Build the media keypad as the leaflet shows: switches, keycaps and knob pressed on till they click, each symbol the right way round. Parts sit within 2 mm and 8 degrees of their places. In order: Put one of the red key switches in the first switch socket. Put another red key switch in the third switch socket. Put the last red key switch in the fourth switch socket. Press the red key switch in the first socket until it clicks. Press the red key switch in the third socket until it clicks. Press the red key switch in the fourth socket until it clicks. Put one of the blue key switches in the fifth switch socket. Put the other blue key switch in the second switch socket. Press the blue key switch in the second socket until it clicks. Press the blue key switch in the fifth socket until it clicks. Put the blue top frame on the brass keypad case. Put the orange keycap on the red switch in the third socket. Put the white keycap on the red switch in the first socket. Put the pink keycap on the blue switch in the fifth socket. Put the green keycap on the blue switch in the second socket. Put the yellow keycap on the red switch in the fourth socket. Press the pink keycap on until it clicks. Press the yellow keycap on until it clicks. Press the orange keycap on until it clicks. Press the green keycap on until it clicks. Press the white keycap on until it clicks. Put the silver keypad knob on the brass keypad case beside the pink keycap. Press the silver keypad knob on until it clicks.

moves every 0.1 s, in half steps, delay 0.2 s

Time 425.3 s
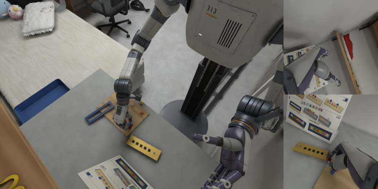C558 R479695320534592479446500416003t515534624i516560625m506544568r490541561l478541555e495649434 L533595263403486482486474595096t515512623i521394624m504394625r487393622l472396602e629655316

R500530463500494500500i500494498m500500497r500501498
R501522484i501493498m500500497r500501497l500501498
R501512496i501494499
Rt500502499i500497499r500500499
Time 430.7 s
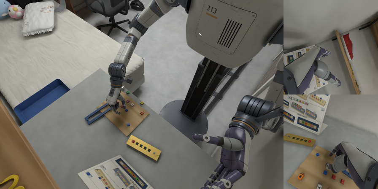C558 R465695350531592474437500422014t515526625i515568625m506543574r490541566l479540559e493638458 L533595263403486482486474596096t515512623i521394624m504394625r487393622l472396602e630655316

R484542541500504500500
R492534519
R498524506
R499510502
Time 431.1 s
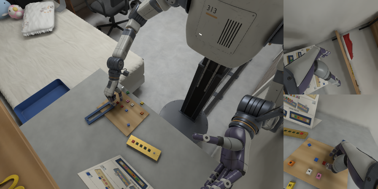C558 R460700363530592473433499425014t515526625i515568625m506543574r490541566l479540559e492631467 L533595263403486482486474596096t515512623i521394624m504394625r487393622l472396602e630655316

R500504500
hold
hold
hold
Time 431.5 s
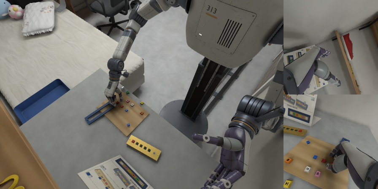C558 R459703364530592473433499426014t515526625i515568625m506543574r490541566l479540559e493632466 L533595263403486482486474595096t515512623i521394624m504394625r487393622l472396602e630655316

hold
R513504491
R523512484
R526522483
R516528488
R508524494
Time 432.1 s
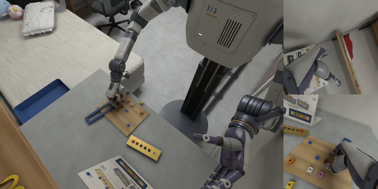C558 R462705362530592473433500426014t515526625i515568625m506543574r490541566l479540559e494633466 L533595263403486482486474595096t515512623i521394624m504394625r487393622l472396602e630655316

R502516499
R500508500
hold
R500502500
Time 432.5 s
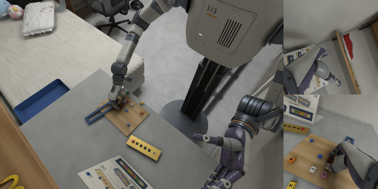C558 R464709361530592473433500426015t515526625i515568625m506543574r490541566l479540559e496636464 L533595263403486482486474595096t515512623i521394624m504394625r487393622l472396602e630655316

Rt500506500i500496501
hold
Rt500506500i500495500
Rt500506500i501493500
Rt499506500i501493500
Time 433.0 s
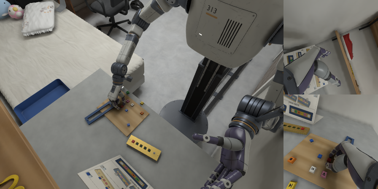C558 R463709361530592473433500426010t516529625i515565626m506543574r490541566l479540559e496636463 L533595263403486482486474595096t515512623i521394624m504394625r487393622l472396602e630655316

Rt499506500i501494500
Rt499503499i500497499
Rt500507498i501494498m500500499
Rt500511496i501490496m500500497r500500497l500500497
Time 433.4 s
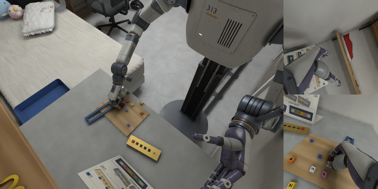C558 R464708361530592473433500426003t516533626i516559626m506543574r490541566l479540559e496636463 L533595263403486482486474595096t515512623i521394624m504394625r487393622l472396602e630655316

hold
Rm500500497r500500497
Rm500500497r500500497l501501498
Rm500500497l501501498
Rm500500497r500500497l500501498
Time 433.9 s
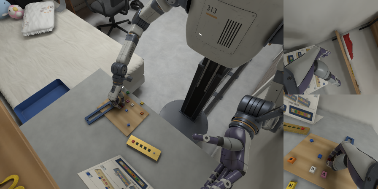C558 R464709361530592473433500426001t516534625i516558625m506544570r490540562l479540556e496636463 L533595263403486482486474595096t515512623i521394624m504394625r487393622l472396602e630655316

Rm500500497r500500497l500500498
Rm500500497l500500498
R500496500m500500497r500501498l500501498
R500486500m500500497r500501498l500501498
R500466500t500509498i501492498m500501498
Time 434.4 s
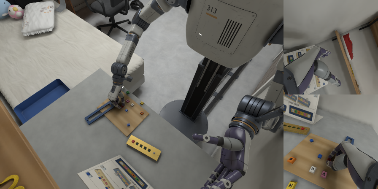C558 R464709361530592473433500426002t516534625i516558625m506544566r490540558l479541553e496636463 L533595263403486482486474595096t515512623i521394624m504394625r487393622l472396602e630655316

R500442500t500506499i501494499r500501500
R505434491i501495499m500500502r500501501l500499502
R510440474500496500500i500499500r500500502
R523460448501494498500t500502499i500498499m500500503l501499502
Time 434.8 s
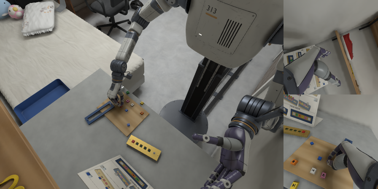C558 R464701361529592473433499426000t516539624i517553625m507545564r490542557l478541551e496635465 L533595263403486482486474595096t515512623i521394624m504394625r487393622l472396602e630655316

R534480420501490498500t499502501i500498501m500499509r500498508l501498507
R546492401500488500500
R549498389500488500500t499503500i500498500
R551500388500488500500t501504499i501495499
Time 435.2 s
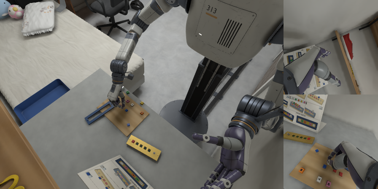C558 R468695351531591474436500423000t515540624i516553626m507543571r491540563l479539557e495637461 L533595263403486482486474595096t515512623i521394624m504394625r487393622l472396602e630655316

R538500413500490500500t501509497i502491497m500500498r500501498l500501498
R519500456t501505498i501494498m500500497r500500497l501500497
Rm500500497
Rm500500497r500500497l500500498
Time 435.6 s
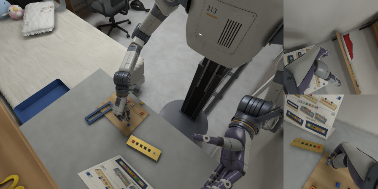C558 R477694332533592477442500418000t515541625i517552626m507543573r490540565l479539559e496646445 L533595263403486482486474595096t515512623i521394624m504394625r487393622l472396602e629655316

R499500502
R497500503t500501499i500500499m500500499r499501500
R492500512500502500500t500492500i499509501m500500502r500500502l500500502
R479500536500506500500t500486500i498518501m500500504r500501503
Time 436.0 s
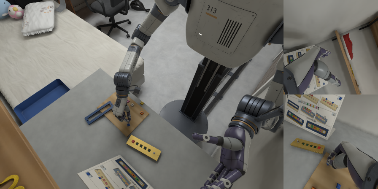C558 R477694332533592477442500418000t515540624i517551625m507543570r490540561l479539556e496647443 L533595264403486482486474595096t515512623i521394624m504394625r487393622l472396602e630655316

R466500561500508500500t500486500i499515500m500500504r500500502
R453500584500512500500r500500502l500500502
R447500595500514500500t500497500
R446504599500514500500
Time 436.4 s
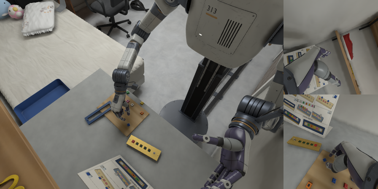C558 R472694340532592476439500420013t515527624i515567626m507543574r490541564l479539558e495645448 L533595263403486482486474595096t515512623i521394624m504394625r487393622l472396602e630655316

R447508597500514500500r500500501
R453520584500512500500
R461532568500510500500
R474540545
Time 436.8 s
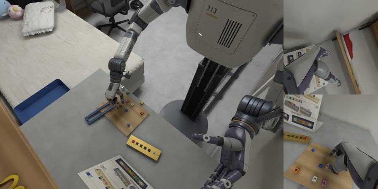C558 R462695358529592473432500427015t515525624i515568625m507543574r490541566l479539560e494635463 L533595263403486482486474596096t515512623i521394624m504394625r487393622l472396602e630655316

R484538525500504500500
R495528509
R499516502
hold
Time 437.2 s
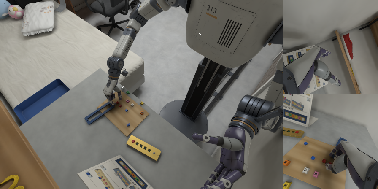C558 R457702366528591471429500429015t515525624i515568625m507543574r490541566l479539560e494631468 L533595263403486482486474595096t515512623i521394624m504394625r487393622l472396602e630655316

hold
R500502500
hold
hold
hold
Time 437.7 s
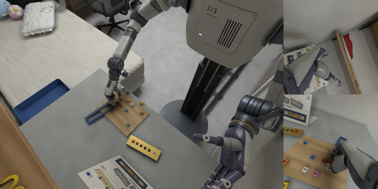C558 R457703366528591471429500429015t515525624i515568625m507543574r490541566l479539560e494632467 L533595263403486482486474595096t515512623i521394624m504394625r487393622l472396602e630655316

R511504491
R520510483
R522520481
R515526486
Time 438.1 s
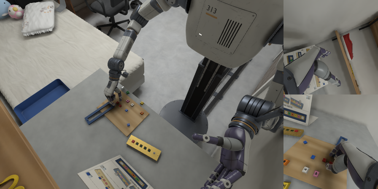C558 R458704365528591471429500429015t515525624i515568625m507543574r490541566l479539560e495632467 L533595263403486482486474595096t515512623i521394624m504394625r487393622l472396602e630655316

R506522493
R501514496
R500506500
hold
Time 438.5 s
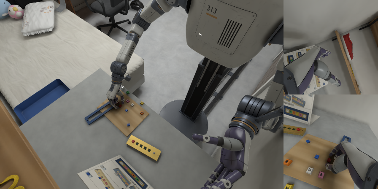C558 R461708363528591471429500429015t515525624i515568625m507543574r490541566l479539560e497636464 L533595263403486482486474595096t515512623i521394624m504394625r487393622l472396602e630655316

hold
Rt500505500i499496500
hold
Ri500496500
Rt500504500i501495500
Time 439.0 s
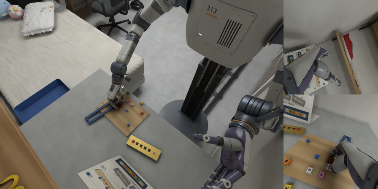C558 R461709363528591471429500429014t515526624i515568625m507543574r490541566l479539560e497637464 L533595263403486482486474595096t515512623i521394624m504394625r487393622l472396602e630655316

hold
Rt500504500i500496500
Rt500504500i500496500
Rt500504500i500496500
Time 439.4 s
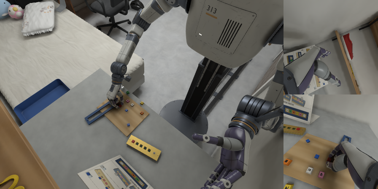C558 R461709363528591471429500429005t515532624i516562626m507543574r490541566l479539560e497637464 L533595263403486482486474595096t515512623i521394624m504394625r487393622l472396602e630655316

Rt500501499i500498499
Rt500505498i501494498m500500498r500500498l500500499
R500502500t501508497i502491497m500500497r500500497l501500497
Ri501492498m500500497
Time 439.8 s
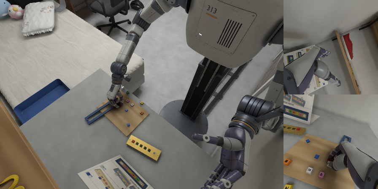C558 R461708363528591471429500429002t515534625i516560626m507543574r490541566l479539560e497637464 L533595263403486482486474595096t515512623i521394624m504394625r487393622l472396602e630655316

Rt501508498m500500497r500500497l501501497
Rm500500497r500500497
Rm500500497l500500498
Rm500500497r500500497l500500498
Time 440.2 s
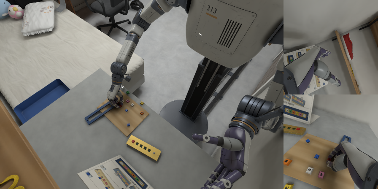C558 R461709363528591471429500429001t515535624i516558625m507543571r490540563l479539556e497637464 L533595263403486482486474595096t515512623i521394624m504394625r487393622l472396602e630655316

hold
R500500500m500500497r500501497l500501498
R500492500
R500478500m500500497r499501498l500501498
R500452500
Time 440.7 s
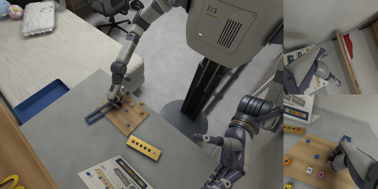C558 R461709363528591471429500429001t515535624i516558626m507544567r491541559l479540553e497637464 L533595263403486482486474595096t515512623i521394624m504394625r487393622l472396602e630655316

R501434496
R508432481500498500500m500501499r500501499l500501499
R519450462500494500500
R532470432500490500500
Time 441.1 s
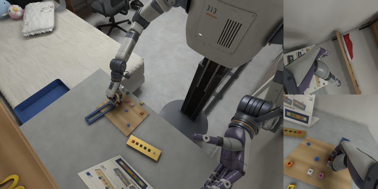C558 R461701362528591471429500429001t515535624i516558626m507544564r490541557l478541552e497635466 L533595263403486482486474595096t515512623i521394624m504394625r487393622l472396602e630655316

R543488408500488500500
R550496392500486500500
R553500388500484500500
R553500388500484500500
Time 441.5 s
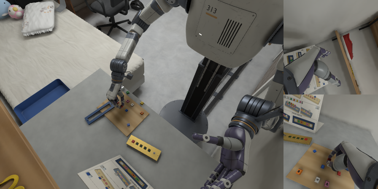C558 R466694352530592473433500426002t515535624i516558626m507545563r490542556l478542551e496639460 L533595263403486482486474595096t515512623i521394624m504394625r487393622l472396602e630655316

R553500388500484500500
R553500388498484499500
R553502388498484499500
R552508394500486500500
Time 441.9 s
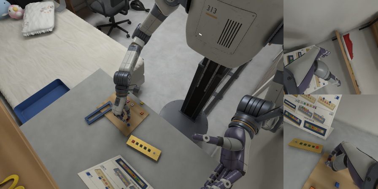C558 R476694331532592476441500419002t515535624i516558626m507545563r490542556l478542551e496648442 L533595263403486482486474595096t515512623i521394624m504394625r487393622l472396602e629655316

R547518401500486500500
R536528425500490500500
R526534445
R514528473500498500500
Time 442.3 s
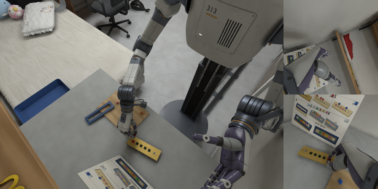C558 R486696311535591479449500414002t515535624i516558626m507545563r490542556l478542551e498652423 L533595263403486482486474595096t515512623i521394624m504394625r487393622l472396602e629655316

R505516489
hold
R500502500
hold
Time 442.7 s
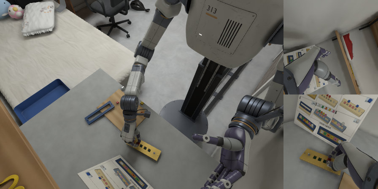C558 R490701303536591481452500412002t515535624i516558626m507545563r490542556l478542551e499653416 L533595263403486482486474595096t515512623i521394624m504394625r487393622l472396602e630655316

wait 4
R507500498
R514500496
R519504491
R519510493500498500500
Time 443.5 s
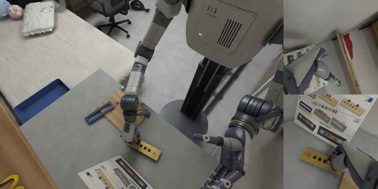C558 R490701303536591480452500412002t515535624i516558626m507545563r490542556l478542551e500653415 L533595263403486482486474595096t515512623i521394624m504394625r487393622l472396602e630655316

R512520495
R504526499
R500524500
R500518500
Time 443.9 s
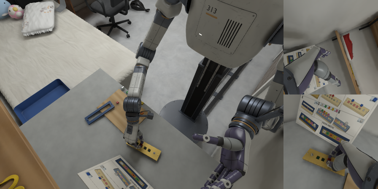C558 R493703302536591481453500412002t515535624i516558626m507545563r490542556l478542551e501654414 L533595263403486482486474595096t515512623i521394624m504394625r487393622l472396602e630655316

R501510498
R500508500
R500504500
hold
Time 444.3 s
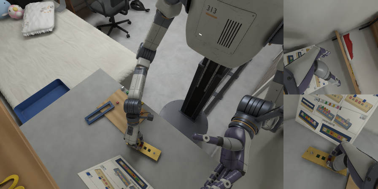C558 R493706302536591481453500412002t515535624i516558626m507545563r490542556l478542551e502654414 L533595263403486482486474595096t515512623i521394624m504394625r487393622l472396602e630655316

hold
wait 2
R500502500
R499500502t500505499i501494498r500501500
Rt500502499i500498499r500501500
